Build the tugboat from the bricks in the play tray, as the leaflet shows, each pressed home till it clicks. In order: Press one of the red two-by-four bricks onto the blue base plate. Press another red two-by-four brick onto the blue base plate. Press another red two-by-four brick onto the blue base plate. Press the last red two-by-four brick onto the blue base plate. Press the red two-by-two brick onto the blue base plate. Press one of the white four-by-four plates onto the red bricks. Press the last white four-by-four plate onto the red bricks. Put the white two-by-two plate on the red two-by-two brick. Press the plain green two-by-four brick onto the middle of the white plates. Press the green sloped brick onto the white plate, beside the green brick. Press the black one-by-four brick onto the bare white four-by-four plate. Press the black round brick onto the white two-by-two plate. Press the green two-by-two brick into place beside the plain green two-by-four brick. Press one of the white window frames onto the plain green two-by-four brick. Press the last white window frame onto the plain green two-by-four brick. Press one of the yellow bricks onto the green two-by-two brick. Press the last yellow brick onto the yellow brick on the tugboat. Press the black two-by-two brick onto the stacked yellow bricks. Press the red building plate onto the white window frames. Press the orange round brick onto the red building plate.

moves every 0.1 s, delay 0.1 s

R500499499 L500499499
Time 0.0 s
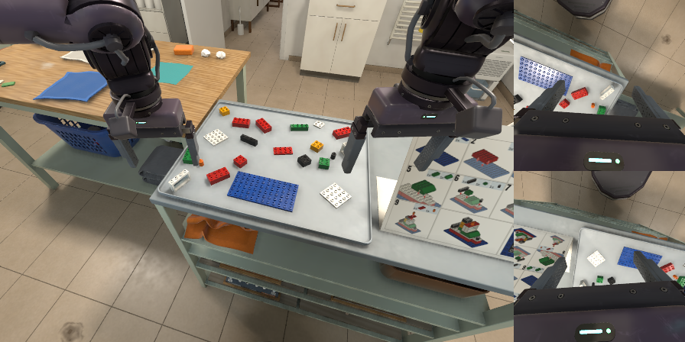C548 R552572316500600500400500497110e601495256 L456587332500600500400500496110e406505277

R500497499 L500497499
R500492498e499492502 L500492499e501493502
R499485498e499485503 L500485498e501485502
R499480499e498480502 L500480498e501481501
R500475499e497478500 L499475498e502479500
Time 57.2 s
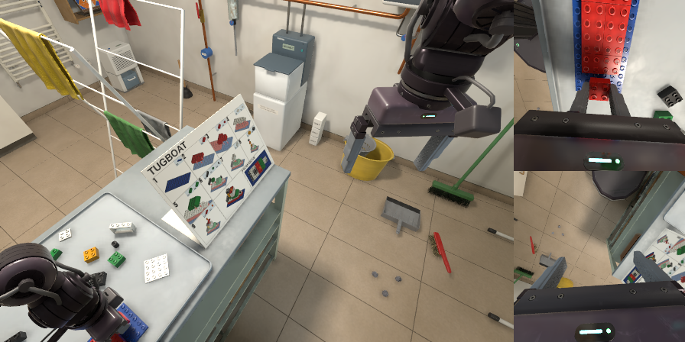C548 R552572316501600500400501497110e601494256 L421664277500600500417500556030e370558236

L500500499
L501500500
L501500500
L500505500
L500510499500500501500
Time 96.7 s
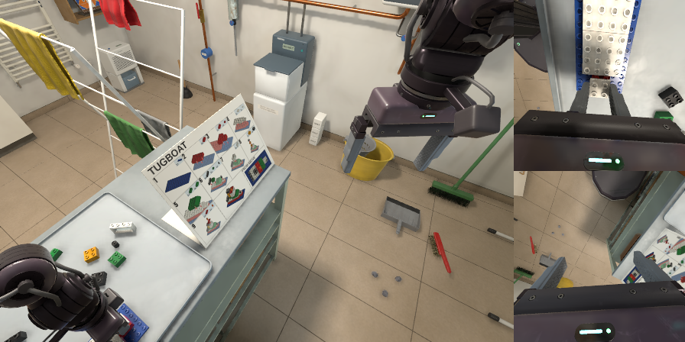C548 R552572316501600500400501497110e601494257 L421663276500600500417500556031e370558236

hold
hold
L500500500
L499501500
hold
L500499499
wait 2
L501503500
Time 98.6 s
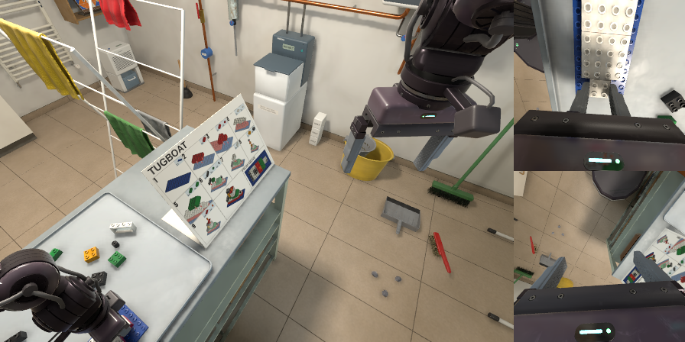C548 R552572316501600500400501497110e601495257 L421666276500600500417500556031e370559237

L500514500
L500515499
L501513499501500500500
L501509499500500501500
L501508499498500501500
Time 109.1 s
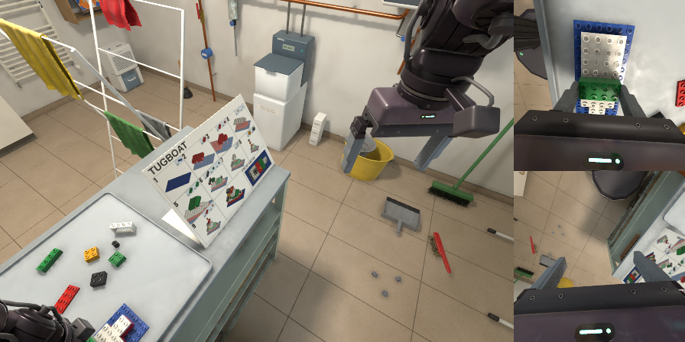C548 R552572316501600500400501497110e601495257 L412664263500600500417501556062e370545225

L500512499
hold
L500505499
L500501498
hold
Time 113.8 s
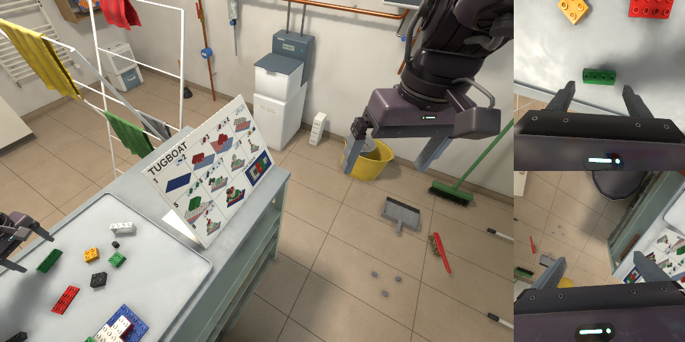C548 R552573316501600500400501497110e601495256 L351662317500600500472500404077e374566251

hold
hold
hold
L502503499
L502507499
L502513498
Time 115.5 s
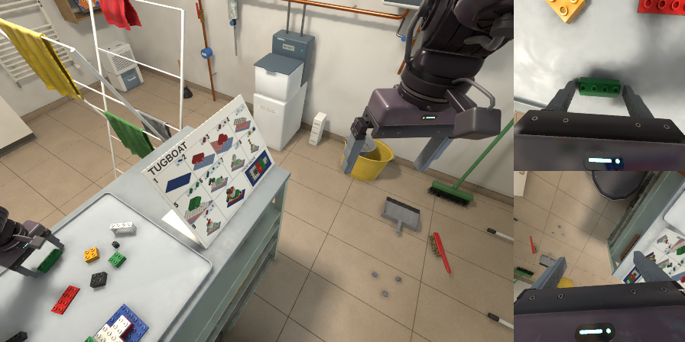C548 R552573316501600500400501497110e601495256 L351673317500600500472500404077e375571254

hold
L502498499
L502498499500500501460
L501499499500500501490
L501499499500500500490
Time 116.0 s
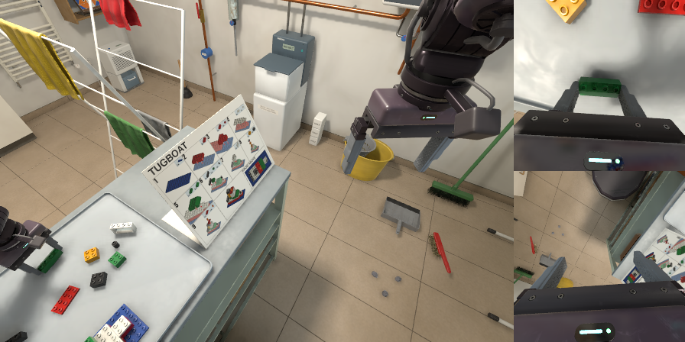C548 R552573316501600500400501497110e601495256 L351673317500600500472500404063e375571254

L501498499500500500490
hold
L501495499
L501490498
L504480496500503500500
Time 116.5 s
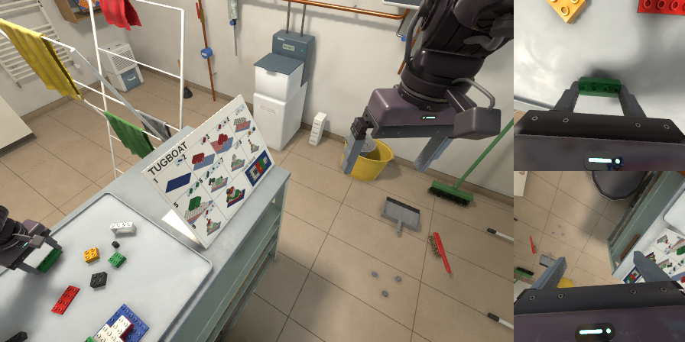C548 R552573316501600500400501497110e601495256 L351671317500600500472500404062e375571254

L509468494500507500500
L518465486500514500500
L532470477500524500500
L541480470500532500500
L543491468500535499500
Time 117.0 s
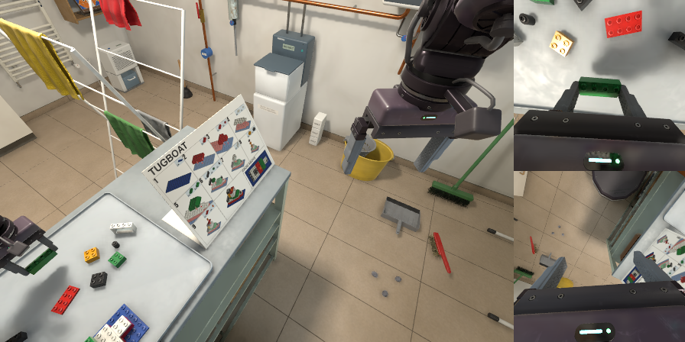C548 R553573316501600500400501497110e601495256 L362656310499600501445500416062e371561243

L544498468499535499500
L545501468499536499500
L545500468500536500500
L544500468500535500500
L544499468500535499500e501492489
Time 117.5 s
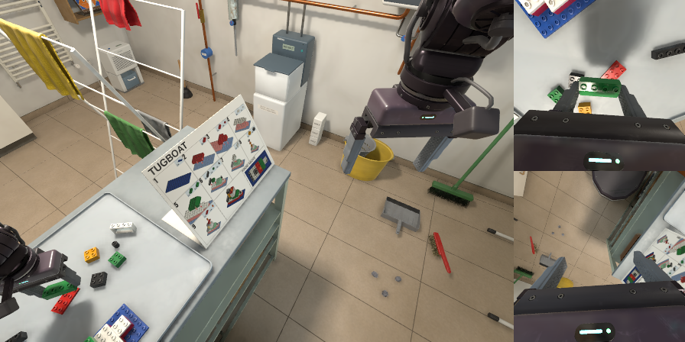C548 R552573316501600500400501497110e601495257 L386655292499600500404499471062e370550230

L544499468500535499500e501496490
L543499469500535500500
L541499470500533500500
L537501473500529500500
L529502479500523500500
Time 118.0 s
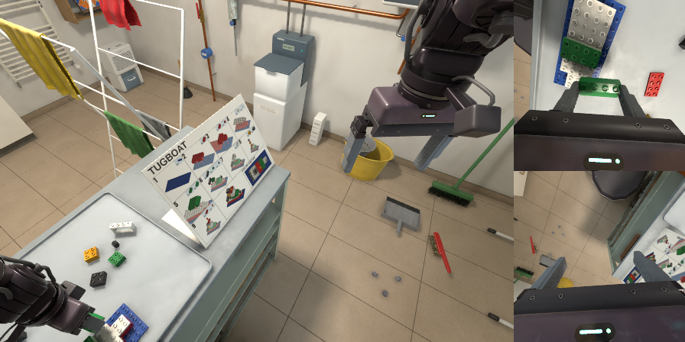C548 R552572316501600500400501497110e601494257 L409655275500600501407500536062e370546226

L521504485499516500500
L512506491500509500500
L505505495500504500500
L502502498
hold
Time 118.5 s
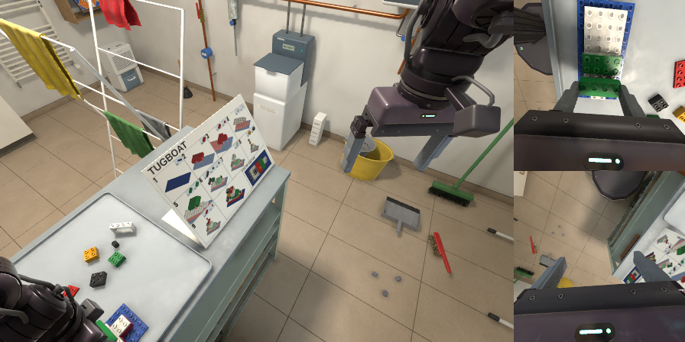C548 R552572316501600500400501497110e601494257 L417657270500600500417500556062e370548227

L500499499500500500500
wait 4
L500500499
hold
L501500499
hold
hold
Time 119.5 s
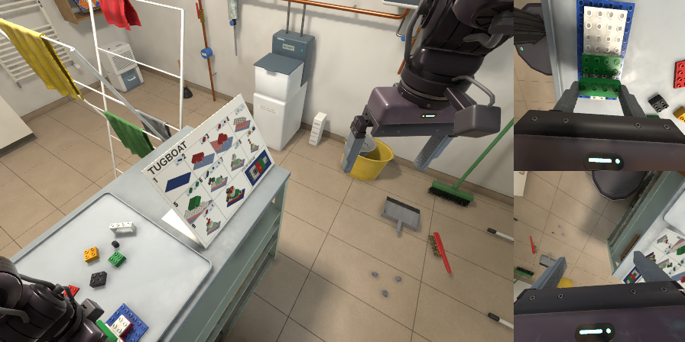C548 R552572316501600500400501497110e601494257 L417658270500600500417500556062e370548228

L500505499
L500511499
L501512499
L500510500
L501507499
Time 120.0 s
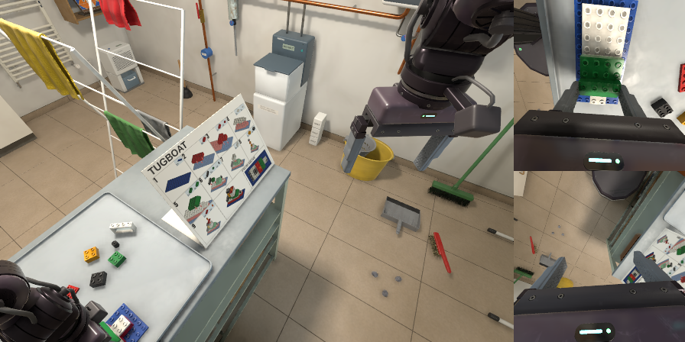C548 R552572316501600500400501497110e601494257 L416662270500600500417500556062e370550229

L500505498
L497502498
L495501498
L499501496
L504501495
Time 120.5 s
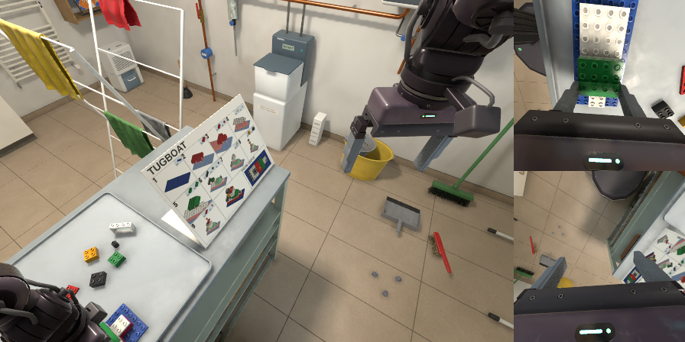C548 R552572316500600500400500497110e600494257 L415663270500600500417500555062e369550229

L502502498
L498503502
L498508502
L500514500
L500513500
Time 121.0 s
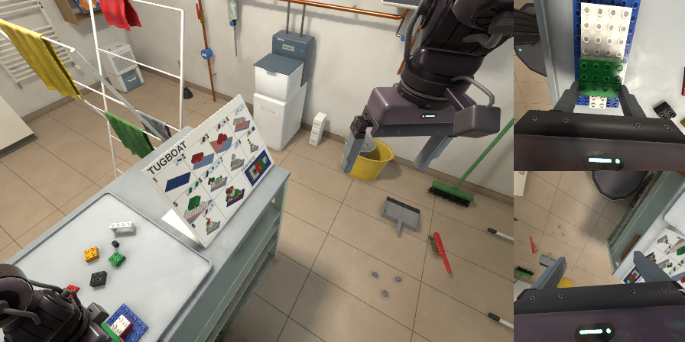C548 R552572316500600500400500497110e600495258 L415665270500600500417500556063e369551231

hold
L500506500
L500502500
hold
L500501500
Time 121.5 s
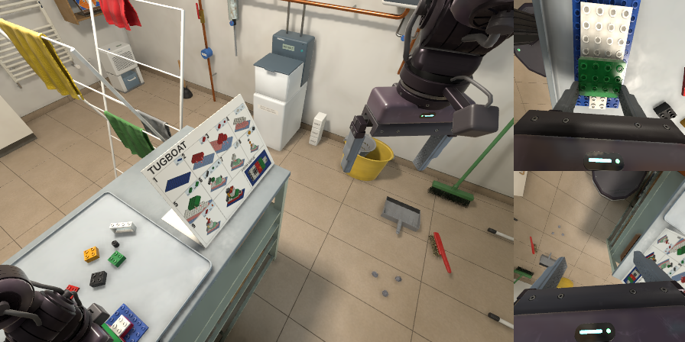C548 R552572316501600500400501497110e600494257 L416665269499600500417499556062e369551230

hold
hold
L500501500500500499515
hold
hold
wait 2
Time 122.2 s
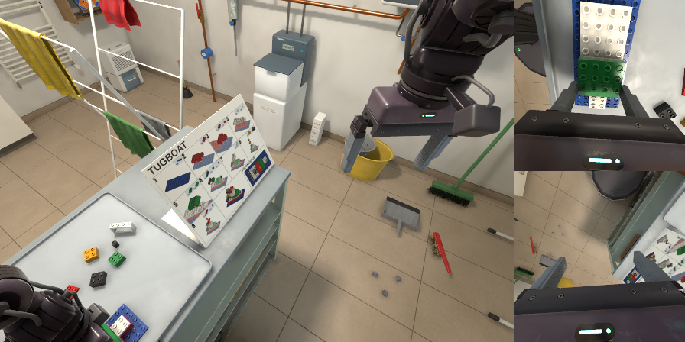C548 R552572316500600500400500497110e600494257 L416665269500600500417500556075e369551230

hold
hold
hold
L501498499
L501494499
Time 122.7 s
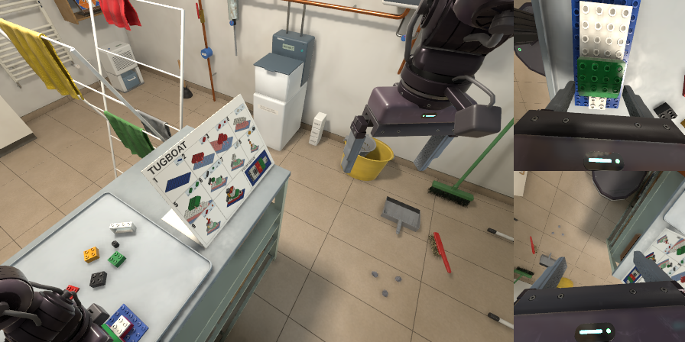C548 R552572316501600500400501497110e601494257 L416665269500600500417500556077e370551230

L500489499
L500479499
L497471499500498500500
L479479498500486500500
L460493497500474500500e506476475
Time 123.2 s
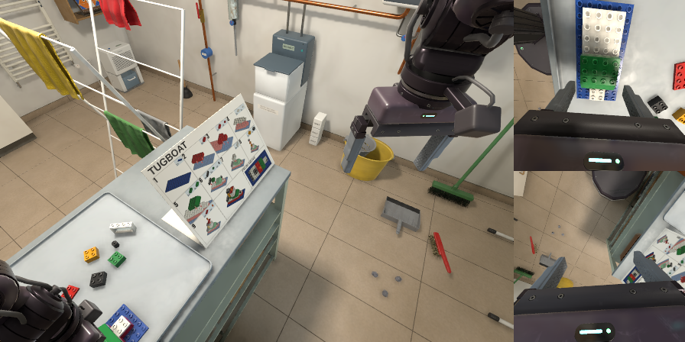C548 R552572316501600500400501497110e601494257 L415656269500600500416500555077e370546226

L451499497500469500500e507481477
L449500498500469500500
L448500497500468500500
L449499498501468500500
L449499497500468501500
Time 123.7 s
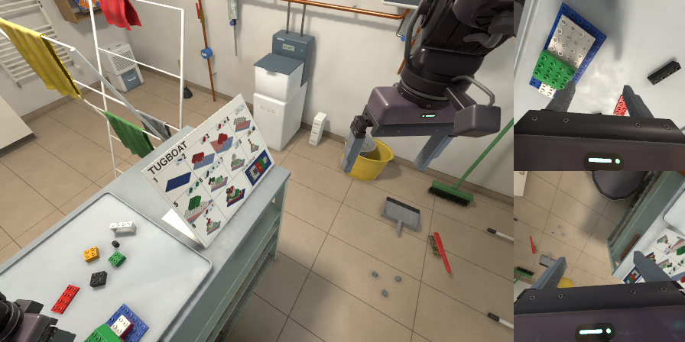C548 R552572316501600500400501497110e601494257 L389654269501600500400501501077e374535215

L450500496500469501500
L454502497500471500500
L459505498500474500500
L470510498500481500500
L480513498500487501500
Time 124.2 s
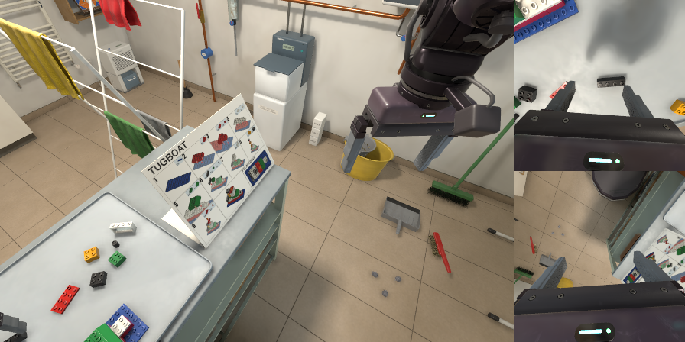C548 R552572316501600500400501497110e601494257 L362656268501600500416500446077e374535214

L490512499500493501500
L497508499
L500503499
hold
hold
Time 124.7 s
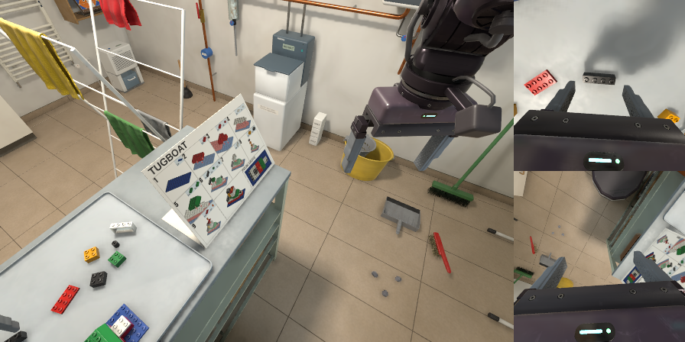C548 R552572316501600500400501497110e601495257 L356661267500600500423500436077e373538217

hold
L501503499
L502508499500499500500
L502513499
L501517500
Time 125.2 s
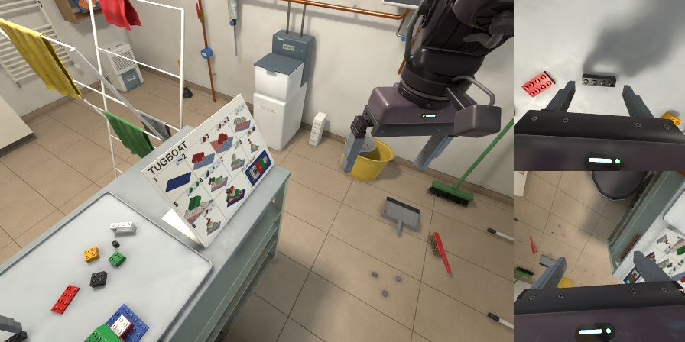C548 R552572316501600500400501497110e601495257 L356664267500600500424500435077e372539218

L501517500
L501515499
L501510499
L501504499
L502501499
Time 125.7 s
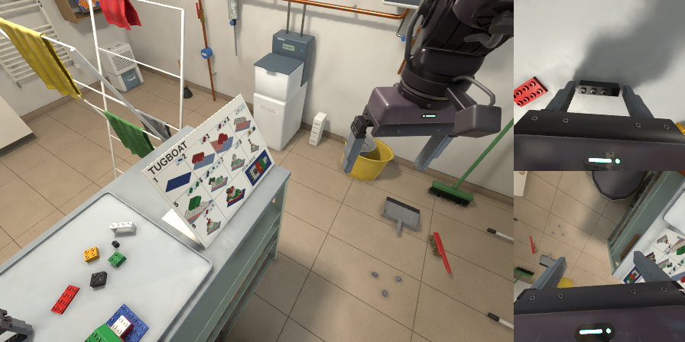C548 R552572316501600500400501497110e601495257 L356672267500600500424500435077e371544222

L501500499
hold
L501499499
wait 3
L502498499
hold
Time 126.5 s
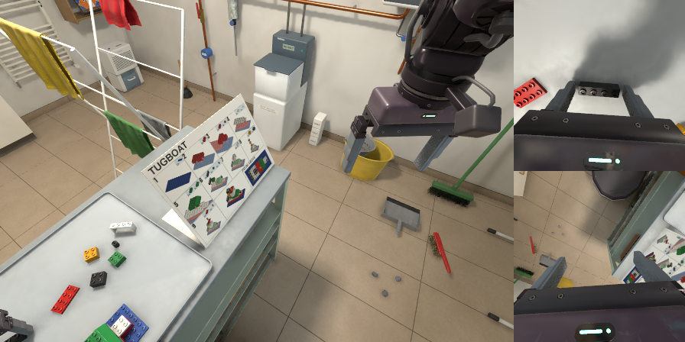C548 R552572316501600500400501497110e601495257 L356672267500600500424500435077e371544222

hold
hold
L501499499500500500460
L501499499500500500460
L501499499500500500460
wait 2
L501499499501500500460
L501499499501500500490
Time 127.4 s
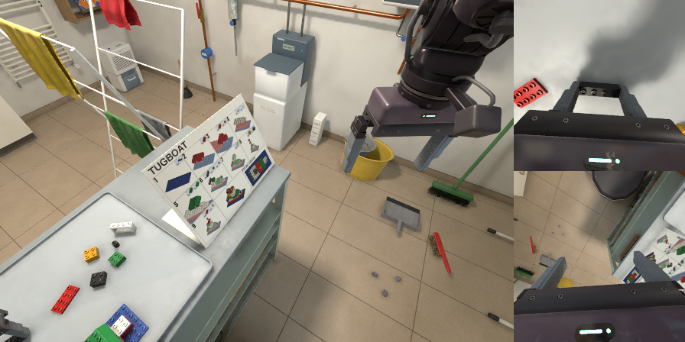C548 R552572316501600500400501497110e601495257 L357672267500600500424500435063e371544222

L501500499500500500490
L501499499500500500490
hold
L501496499
L501491499
